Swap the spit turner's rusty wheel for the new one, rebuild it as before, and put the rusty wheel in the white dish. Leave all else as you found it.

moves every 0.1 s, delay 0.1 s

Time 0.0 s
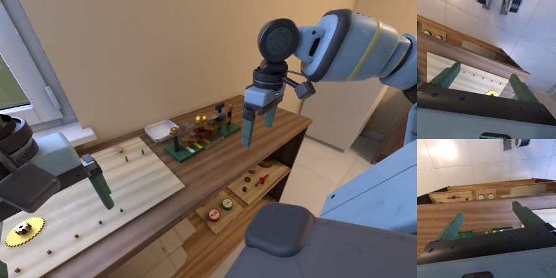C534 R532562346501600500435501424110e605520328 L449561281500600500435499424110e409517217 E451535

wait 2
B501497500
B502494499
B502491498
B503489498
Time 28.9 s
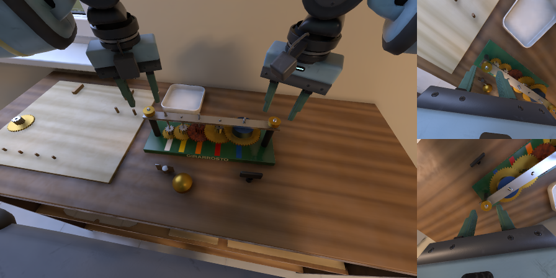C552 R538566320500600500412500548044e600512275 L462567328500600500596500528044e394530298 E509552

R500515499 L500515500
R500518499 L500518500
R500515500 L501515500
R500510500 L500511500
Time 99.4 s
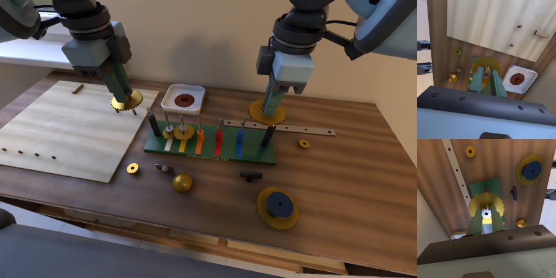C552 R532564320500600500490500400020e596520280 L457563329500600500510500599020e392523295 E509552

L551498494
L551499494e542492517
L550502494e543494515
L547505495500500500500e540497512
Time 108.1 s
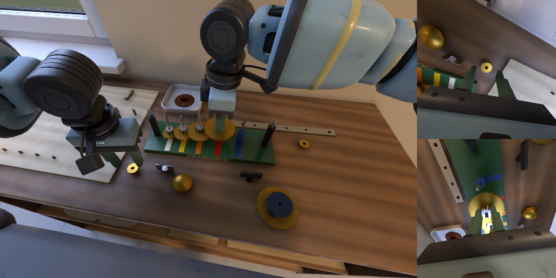C552 R507582323500600500490500400020e576528289 L452592302500600500400500495044e376534284 E509552

R500505500
hold
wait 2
R500500500500500500513
hold
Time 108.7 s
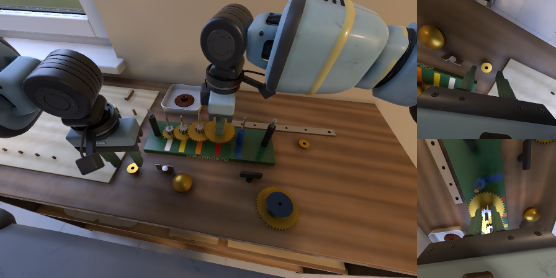C552 R507583323500600500490500401020e576529289 L452592302500600500400500495044e376534284 E509552

hold
hold
R500499500
R500491500
R500482500
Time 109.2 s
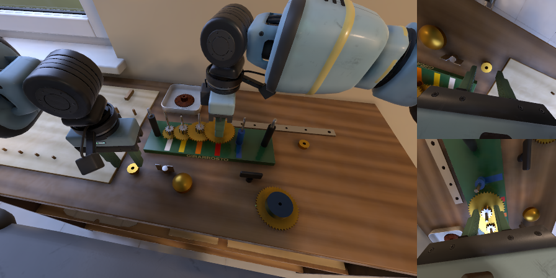C552 R507583323500600500490500401033e576528289 L452592302500600500400500495044e376534284 E509552

R500476500e497484498
R501473499499500500539
R504472495
R508475489
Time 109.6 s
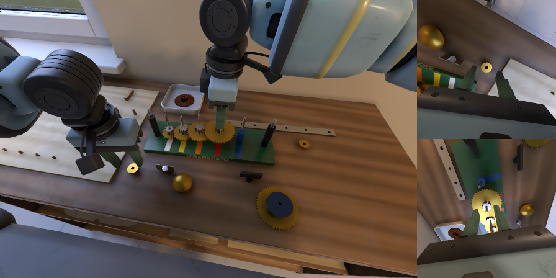C552 R508572323500600500490500401046e576522288 L452592302500600500400500495044e376534284 E509552

R515482478
R523491468
R528501462e538496486
R529508460500500500500 Le500497500
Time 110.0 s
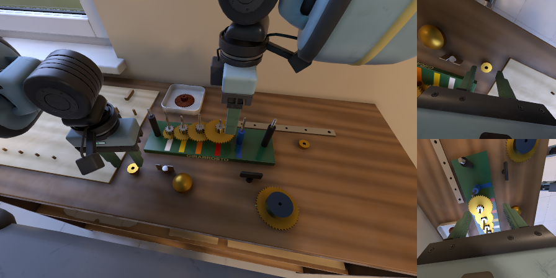C552 R515566312500600500490500401072e588519284 L452592302500600500400500495044e376534284 E509552

R528514460
R527517461
R527521462
R526525463
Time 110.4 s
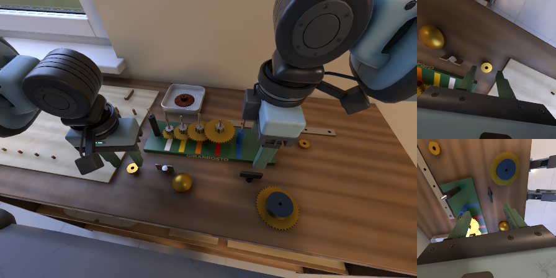C552 R527572295500600501490501401072e604522277 L452591302500600500400500495044e376533284 E509552

R524528465
R521530470e523513485
R515528479
R509523488
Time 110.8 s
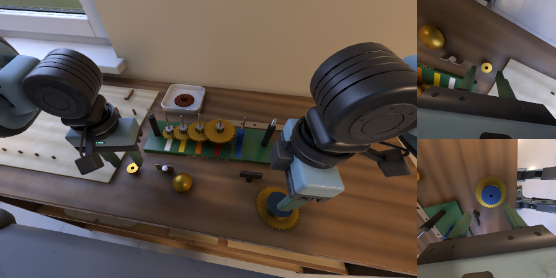C552 R537584281500600500490500401072e614528271 L451591302500600500400500495044e376533284 E509552

R503515495
R501507499
R500502500
hold
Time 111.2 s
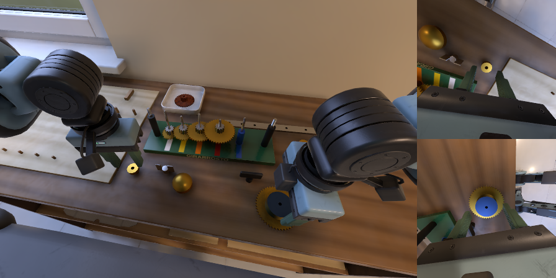C552 R539590279500600500490500401072e615531270 L452592302500600500400500495044e376533284 E509552

hold
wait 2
R500507500
R500515500
R500518499
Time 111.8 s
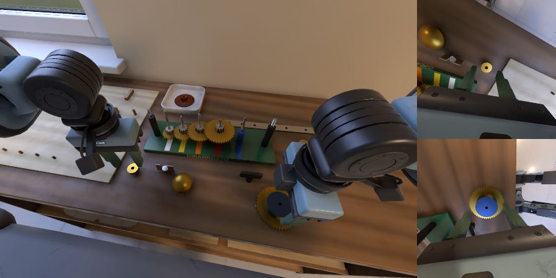C552 R539592279500600500490500401072e615533271 L452592302500600500400500495044e376533284 E509552

R500515500
R500510500
R500506500
hold
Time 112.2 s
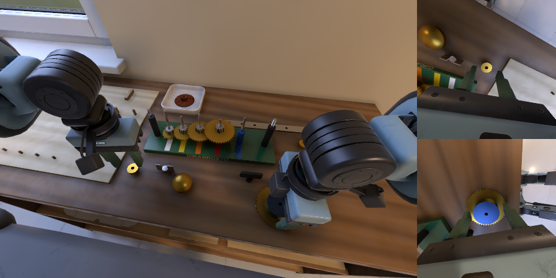C552 R539597279500600500490500401072e615536271 L452592302500600500400500495044e376533284 E509552

hold
R500500500500500500469
hold
hold
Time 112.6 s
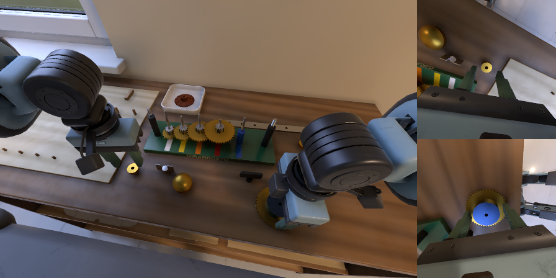C552 R539598279500600500490500401056e615536271 L452592302500600500400500495044e376533284 E509552

hold
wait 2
R500496500
R500490500
R500477501
